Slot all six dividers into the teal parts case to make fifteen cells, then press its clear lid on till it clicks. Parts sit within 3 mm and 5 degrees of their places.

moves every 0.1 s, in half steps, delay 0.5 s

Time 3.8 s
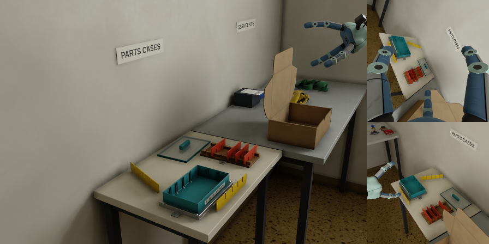C521 R599547524406535501490471595142t500418647i571541647m429541647e686486452

hold
B504501500
B514505500
B527510500
B540514500
B549517500
B555519500
B556519500
B554519500
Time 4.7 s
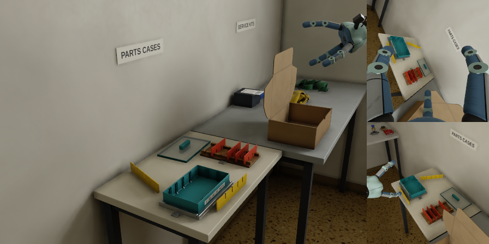C521 R597547525406535501490471595142t500418647i571541647m429541647e684486452

B548517500
B539514500
B527509500
B513504500
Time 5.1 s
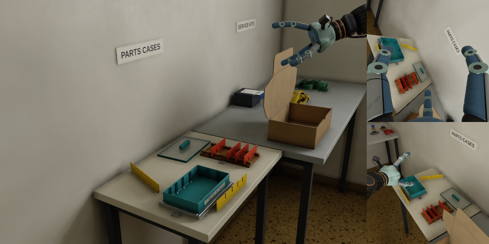C521 R573547531406535501490471595142t500418647i571541647m429541647e663486458

hold
hold
hold
hold
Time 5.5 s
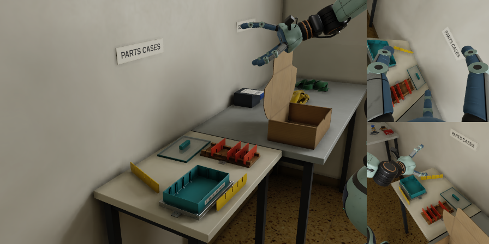C521 R552548536406535501490471595142t500418647i571541647m429541647e641486463

hold
hold
hold
R498506496t500507500i494497500m506497500
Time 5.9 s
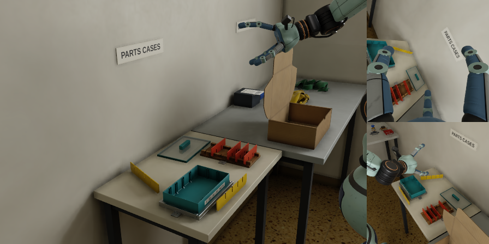C521 R551547536406535501490471595142t500418647i571541647m429541647e638486464

R495516490501500499500t500512500i490494500m510494500
R490528481504498493500t500511500i490494500m510494500
R486538471506498487500t500509499i491495499m509495499
R484546467509498478500t500506500i491495500m509495500
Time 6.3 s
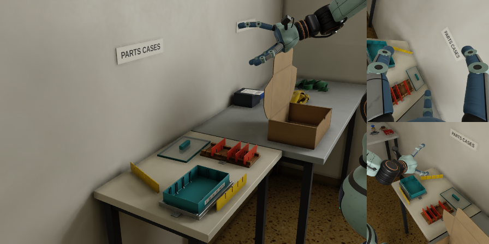C521 R551547537406535501490471595142t500418647i571541647m429541647e638486464

R482548466510498471500t500505500i490495500m510495500
R482546466511496467500t500505500i490494500m510494500
R484544467511496464500t500507500i490494500m510494500
R484544470509496463500t500508500i490494500m510494500
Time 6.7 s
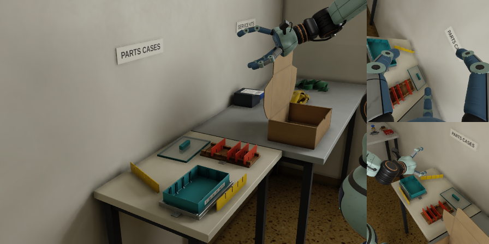C521 R549552534408538501488470595123t500430647i560535647m440535647e639486464

R483544468509494463500t500508500i490494500m510494500
R481542470509494463500t500508500i490494500m510494500
R481542467509494463500t500508500i490494500m510494500
R481546467509492465500t500509500i489494500m511494500
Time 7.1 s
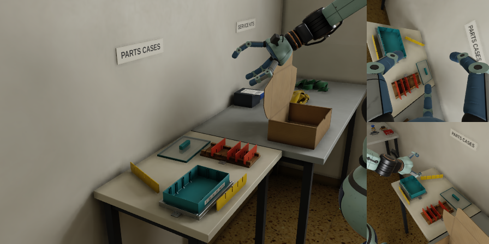C521 R546563526418558502479466592100t500438647i548528647m452528647e646486466

R483548468508490467500t500511500i489494500m511494500
R483550468508490470500t500512500i489494500m511494500
R482552466508490473500t500512500i489494500m511494500
R482554466507488477500t500512500i493496500m507496500
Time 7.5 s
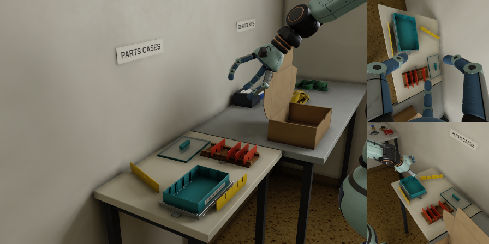C521 R543573519438578504465467588075t500448647i537521647m463521647e648485475

R482554466505486483500t500513500i495497500m505497500
R482556466503486487500t500513500i496498500m504498500
R484558464504486493500t500503499i495497498m505497498
R485558465503486497500t500510495i485491492m515491492
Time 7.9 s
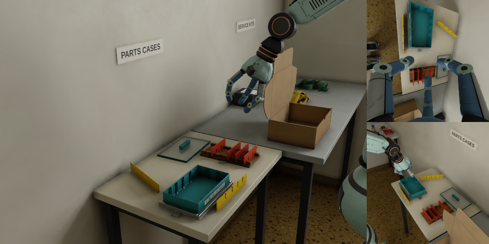C521 R539584512457590506452471583047t500461647i524514647m476514647e639484485

R485558468500486497500t500504499i496497498m504497498
R486560471498486493500t500511497i490494495m510494495
R486558471499486489500t500515494i486492491m514492491
R486558471499486483500t500498501i504503502m496503502
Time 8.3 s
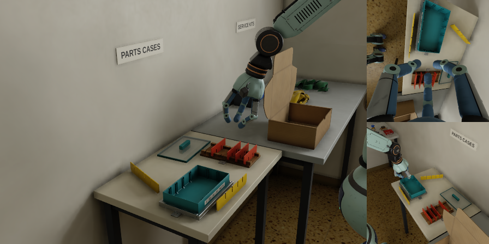C521 R535597505468595507440475576026t500477647i517510647m483510647e626485489

R484558473497488479500t500492504i511507505m489507505
R484562475499488475500
R487560478499490475500t500497502i506504503m494504503
R489558482497492479500
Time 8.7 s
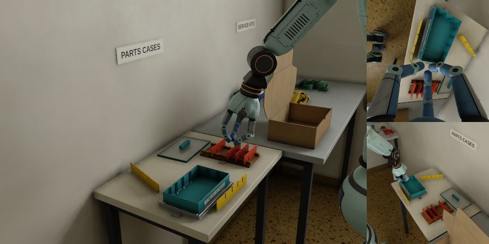C521 R532610498472596504431477569004t500486644i507504642m493504642e614488491

R492554488498492485500
R495544490500494492500
R497534495501496496500
R500524497
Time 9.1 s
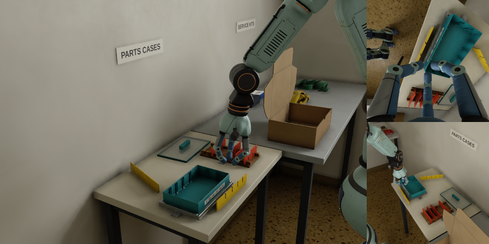C521 R530623492489599501422490562020t500481646i515508646m485508646e597494491

R500514500
R500508500
R500502500
hold
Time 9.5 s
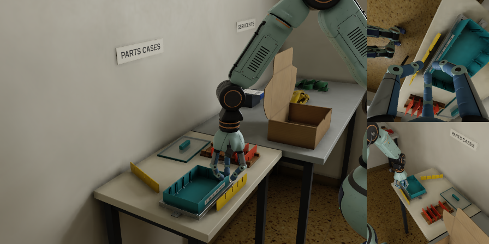C521 R528634489499600500419499558022t500481646i516510647m484510647e584502491

hold
hold
R501508501499500499500
R503518503
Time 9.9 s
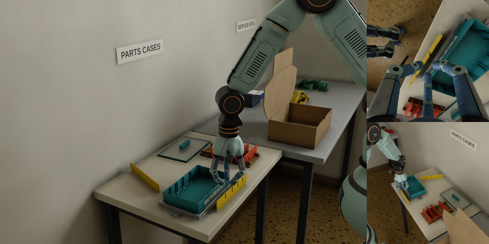C521 R528637489500600500418500557022t500481646i516510647m484510647e581504491

R504526504
R504532504
R503534503
R500530500
R500520500
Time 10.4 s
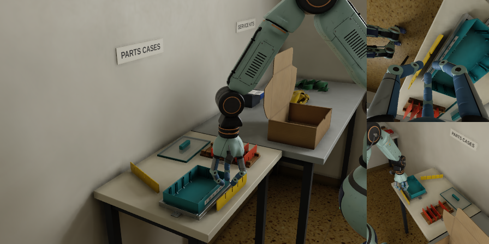C521 R529638489500600500418500558022t500481646i516510647m484510647e580505491

R500510500
R500506500
hold
hold
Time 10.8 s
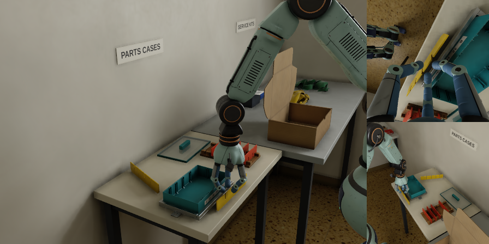C521 R529644490500600500418501557022t500481646i516510647m484510647e576508491

hold
Rt500505500i496498500m504498500
hold
Rt500505500i496497500m504497500
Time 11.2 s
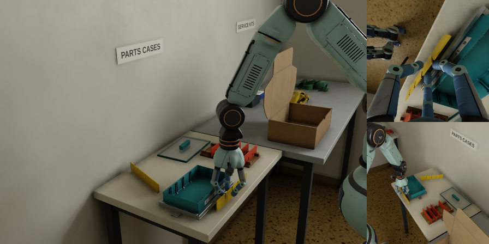C521 R529647490500600500418500557022t500481646i516510647m484510647e574510492

Rt500505500i496497500m504497500
Rt500505500i496497500m504497500
Rt500505500i495497500m505498500
Rt500500499i495497500m505497500
Rt500499499i495497499m500500499
Rt500502499i498498499m502498499
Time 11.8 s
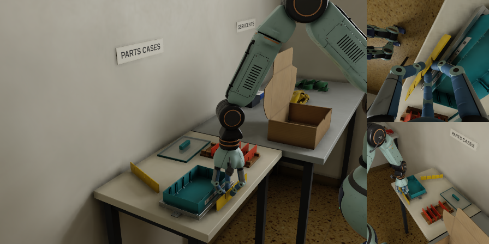C521 R529647490500600500418500557013t500486647i513508647m487508647e574510492

Rt500513494i488493492m512492492
Rt500522488i478487482m524485482
Rt500527482i471482473m530482473
R500494500t500526483i472482474m528482475
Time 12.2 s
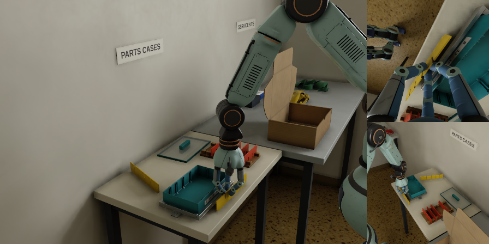C521 R529647490500600500418500557005t500489647i509506648m491506647e574510492

R500482500i473482475m528482474
R500466500500494500500t500524484i472482474
R500450500500480500500
R501438501502460504500
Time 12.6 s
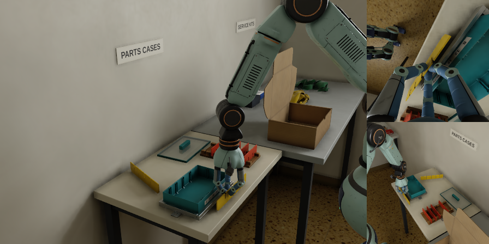C521 R529647490500600500418500557000t500491646i506504646m494504646e574510492

R501434501503440508500
R503436503505424512500
R504442504508416515500
R503444505511414512500
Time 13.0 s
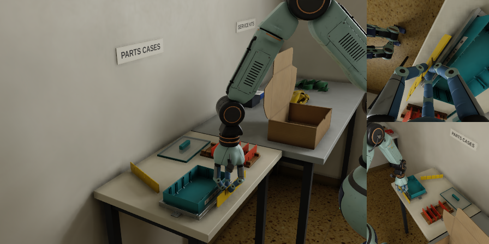C521 R529643490500600500417500556000t500492646i505504646m495504645e577507491

R505448507513416509500
R502460515515416508500
R499476528516414503500
R488490532516414501500
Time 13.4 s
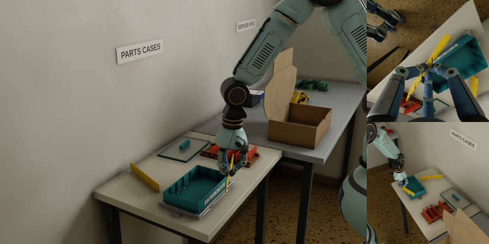C521 R530629490494600501402494517000t500492646i505504646m495504645e588499491

R472496529517414499500
R460500524520414499500
R456500520518414498500
R456500520517416496500
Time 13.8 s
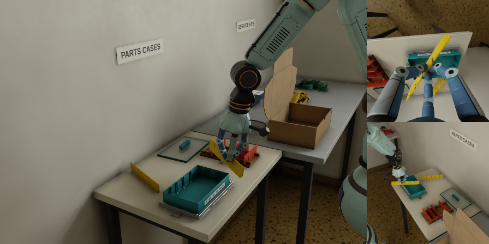C521 R530618492485599502413487453000t500492646i505504646m495504645e599493491

R454504518515416495500
R453508517515414489500
R453516517515416484500
R457526515510420480500
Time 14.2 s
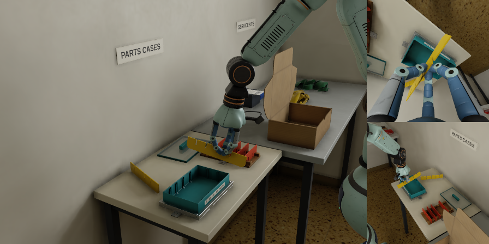C521 R525617499483599504460497408000t500492646i505504646m495504645e597494492

R462536512506426478500
R474542509503438481500
R485542505502450486500
R493536502501464490500
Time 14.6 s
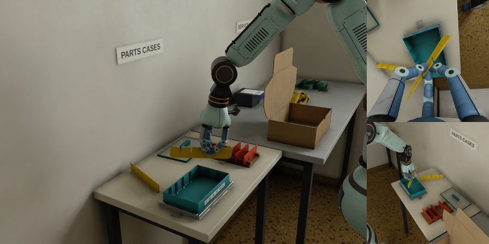C521 R515618503486599504524507403000t500492646i505504646m495504645e589499494

R497526500500480497500
R500516500500492500500
hold
hold
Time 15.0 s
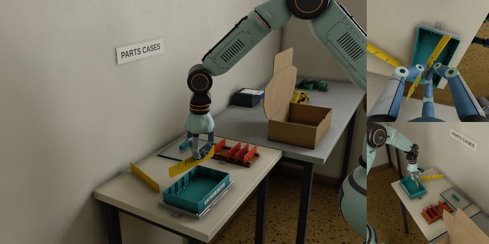C521 R507625505500600505572503430000t500492646i505504646m495504645e576509495

hold
hold
hold
R497500497
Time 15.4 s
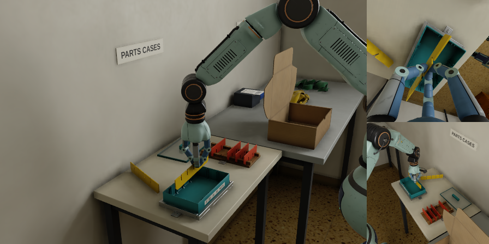C521 R506631506503600505583500445000t500492646i505504646m495504645e571514496

R496502496
R496504496501502499500
R497508497
R500512500
R501512501
R501510501
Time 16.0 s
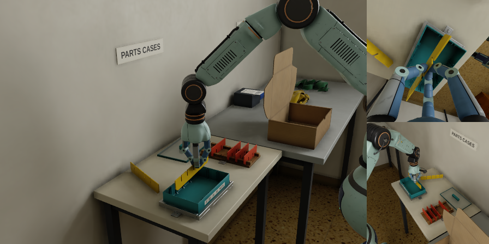C521 R506631505503600505583500445000t500492646i505504646m495504645e571514496

R500510500
R500512500
R500512500
R499510499
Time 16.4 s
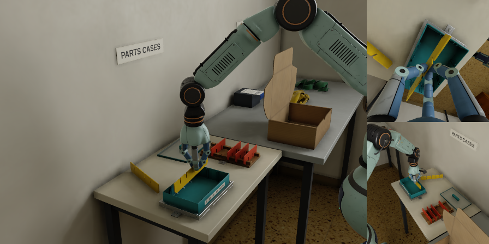C521 R505633505504600506583500444000t500492646i505504646m495504645e570515495

R497508495
R495508493
R498510496
R500510500
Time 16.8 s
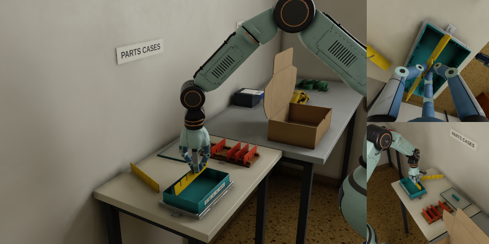C521 R505635505504600506583500444000t500492646i505504646m495504645e569516496

R500510500499500501500
R500512503497500503500
R502512504496500504500
R503510503495500503500
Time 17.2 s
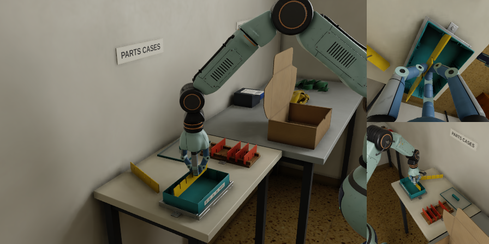C521 R505637504504600506583500444000t500491646i505504646m495504645e568517495

R501510501495500503500
R500512503495500503500
R500512500
R500512500
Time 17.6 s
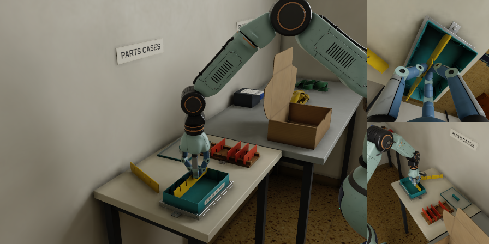C521 R505640505503600504583500444000t500492646i505504646m495504645e567518496

R500510500
R500510500
R500510500
R500508500
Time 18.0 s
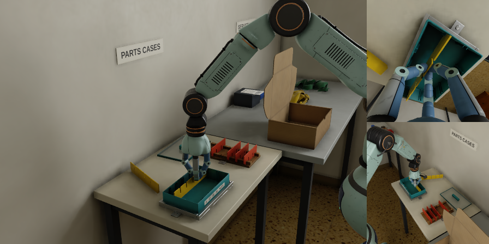C521 R505642505500600500583500444000t500492646i505504646m495504645e567519497

hold
hold
R501500499t500515491i481489486m518489486
Rt500503499i496498498m503498498
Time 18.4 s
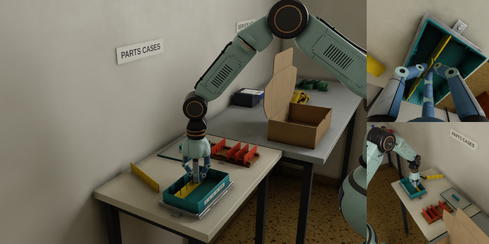C521 R505645505500600500583500444000t500492646i505504646m495504645e566520498

R501498499t500498500i501501500m499501500
Rt500496500i503501500m497501500
R500498500t500494500i507503500m494503500
R500494500t500493500m494502500
R500486500t500496500i505502500m494502500
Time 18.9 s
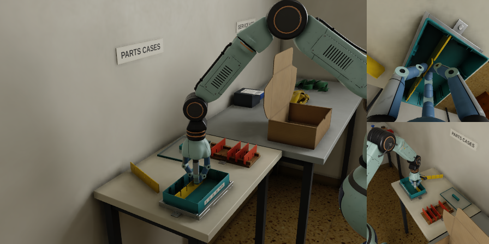C521 R505645505500600500583500444000t500491646i505504646m495504645e566520498

R500476500t500499500i503501501m496501501
R500456500501504501500
R499438501500514506500
R491434508498536520500i501500500
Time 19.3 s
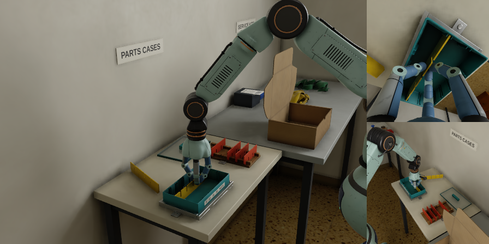C521 R506645505500600500583500444007t500487646i509506646m492506646e566520498

R480444514498556533500
R464468519495566539500
R447490520489572536500
R440500519483576525500
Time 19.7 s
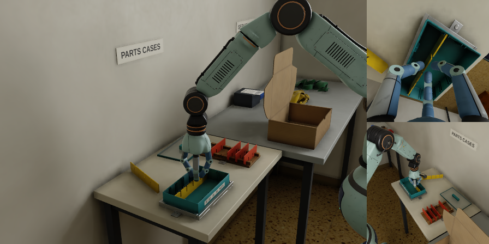C521 R506639505500600501582501443017t500483646i514508647m486508646e568517497

R439502518477578514500
R437500516472580510500
R440500516472578507500
R439504518469576502500
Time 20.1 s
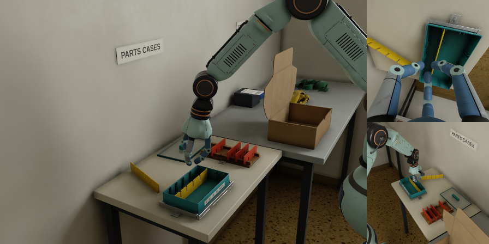C521 R500628507479598503554514417017t500483646i515508647m486508647e577508497

R437508516464574498500
R440514516461566490500
R449520516461554484500
R458528514465544485500
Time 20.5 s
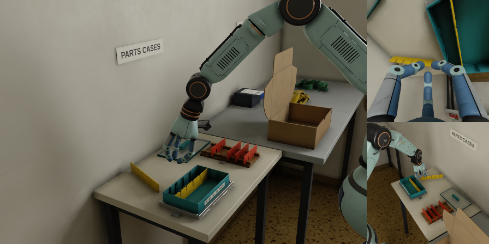C521 R487628511468595504497503400018t500483646i515508647m486508647e573513498

R471532509475532489500
R486528504487518494500
R494522500494510498500
R497510500
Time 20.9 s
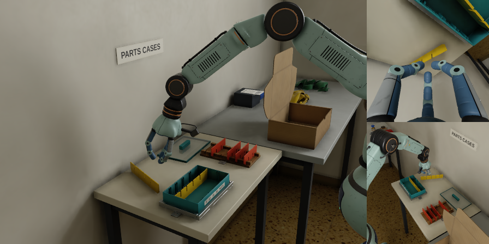C521 R473629515472596497445481419018t500483646i515508647m486508647e564524502

hold
hold
hold
R496506499499502501500t500498500i502501500m498501500
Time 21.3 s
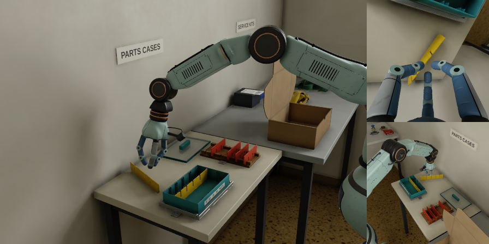C521 R467636516479597485424474440018t500483646i515508647m486508647e556538506

R491512498
R488520495500504500500
R484524494499508501500
R488530495
R496530499
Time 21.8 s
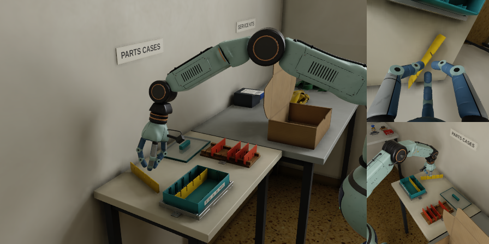C521 R467637516479596484423474442018t500483646i515508647m486508647e556539507

R497528500
R499524501
R500518500
R500512500
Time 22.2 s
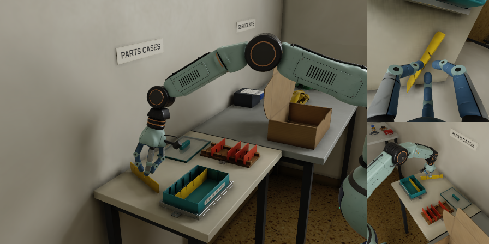C521 R464642515477596484421472446022t500481646i517509647m484509647e554543506

hold
hold
hold
Rt500505500i495497500m504497500
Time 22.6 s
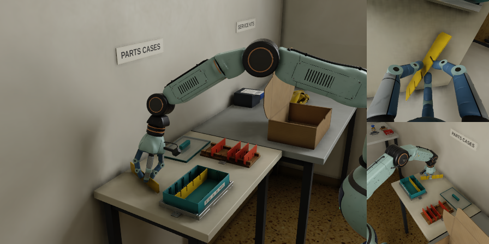C521 R463648515477596484421472446022t500481646i517509647m484509647e553547506

hold
Rt500505500i495497500m505497500
Rt500505500i495497500m505497500
Rt500505500i495497500m505498500
Rt500505500i495497500m505497500
Rt500500499i494497499m505497499
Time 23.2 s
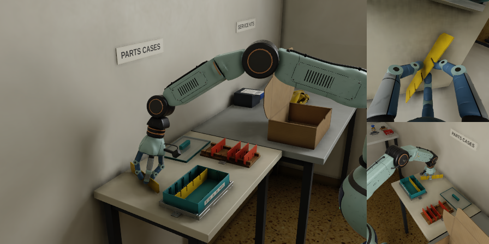C521 R463649515477596484421472446020t500482647i516509647m484509647e552548507

Rt500505497i493496496m506496496
Rt500516491i482489487m517489487
Rt500524485i473484476m527484477
R503496500t500526483i471483473m529483474
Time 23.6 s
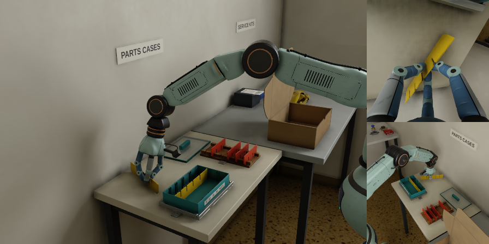C521 R463649515477596484421472446007t500488647i510506647m490506647e552548507

R504486501
R509468505504498501500
R512450508507490504500
R519436506517478507500
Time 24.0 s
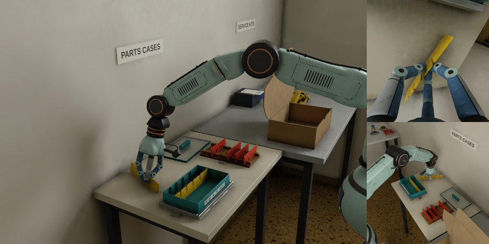C521 R463649515477596484421472446001t500490646i506504646m494504646e552548507

R529432504532464515500
R537434498542452519500
R546442493546446517500
R556452485543440512500
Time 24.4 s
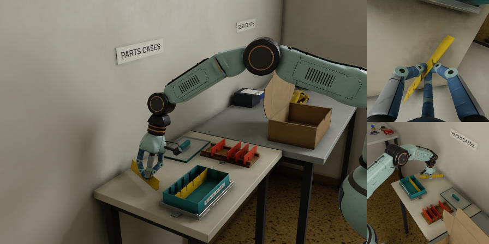C521 R464645516477596485421473445000t500491646i505504646m495504645e554545506

R561468479536436502500
R565482475532432494500
R565492472529430491500
R566498471526428489500
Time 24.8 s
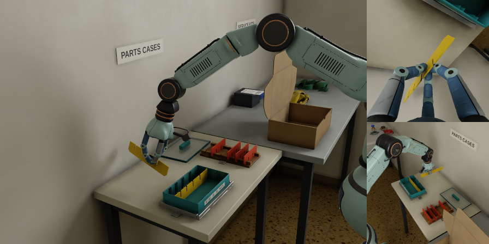C521 R470631517469595499441479422000t500491646i505504646m495504645e562527503

R566500471525430487500
R565502469520432480500
R562504469515434468500
R559508472512440460500
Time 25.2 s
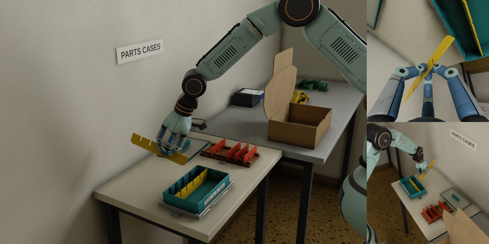C521 R483623513462592508486503401000t500491646i505504646m495504645e574511498

R552514474507450456500
R545520476505458459500
R536526481503466470500
R526528486502476480500
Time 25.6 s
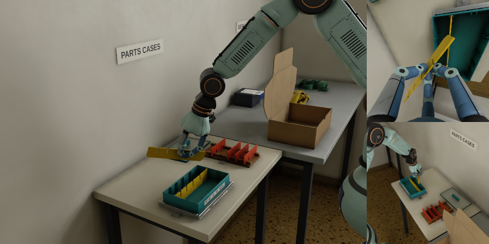C521 R498623507468594506540520410000t500491646i505504646m495504645e581505496

R514524494501488490500
R506516500500496497500
hold
R500502500
